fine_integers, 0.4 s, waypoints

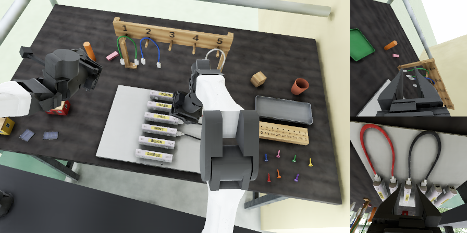R 470 -160 48, -2 41 -91, -100 -8 -2, 35. L 518 215 213, 88 7 -47, 46 -36 81, 30. Camera 99 -177 781, 45 8 -89, 23 -97 3
47028,-15963,4793,-20762,19020,4210,3484,51818,21518,21258,18789,13421,11929,2974

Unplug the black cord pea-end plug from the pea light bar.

46916,-14866,2048,-20618,19064,4458,386,51829,21503,21266,18788,13422,11930,2974
